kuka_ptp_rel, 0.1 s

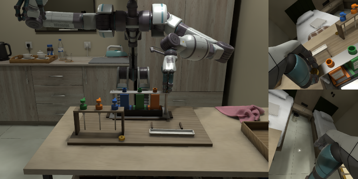R joints 110 88 -51 121 -102 100 -128, 532 -509 522, 0 0 -100, 91 -42 0, 119, tips 21 -14 152, 30 130 154, 6 130 155. L joints 71 54 -55 126 38 -84 60, 651 193 169, 2 0 -100, -100 0 -2, 16, tips 21 -37 153, 34 -74 154, 9 -73 154. Torso joints 483. Base. Camera 1794 45 535, -95 -2 -31, -2 100 0

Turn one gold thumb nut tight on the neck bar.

L: PTP_REL {A1 -0.17, A2 0.98, A3 0.17, A4 -0.08, A5 1.49, A6 2.82, A7 -3.27}
L: GRIP(1.1)
